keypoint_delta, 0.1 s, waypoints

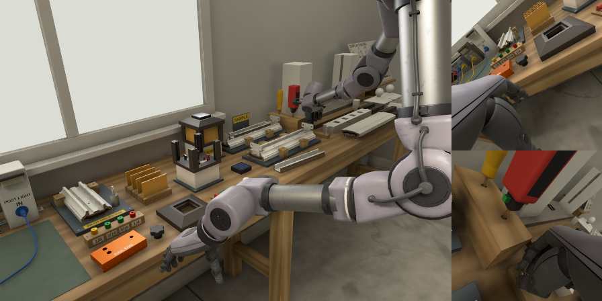R 385 487 1472, 2 100 3, 30 -3 95, 9, tips 15 35 124, 21 59 125, 5 59 125, -11 40 66, -27 37 59. L -84 519 572, 0 100 0, 85 0 -53, 96, tips 15 12 123, 26 -105 124, 5 -106 125, -16 -106 122, -40 -102 103. Base. Camera 1264, -1 37 93, 100 4 0

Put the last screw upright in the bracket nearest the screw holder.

R499499500503500507498501492t500505500i500495500m500495500r500500500l500500500 L500499500 B500500500
